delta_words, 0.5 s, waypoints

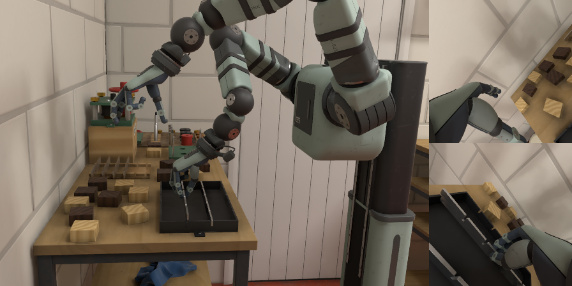R -67 361 1024, -5 100 2, -99 -5 -12, 0, tips 13 33 104, 20 45 106, 5 45 105, -8 36 47. L -153 150 890, 0 100 0, 99 0 11, 81, tips 13 11 103, 20 -89 104, 6 -89 105, -8 -34 56. Base. Camera 404, 1 22 98, 100 -3 0

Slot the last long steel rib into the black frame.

R down 12 tipaway 1t502512496i499494498m500495498r500500500 L right 0 tipaway 0t500500500i500500500m500500500r500500500 B500500500
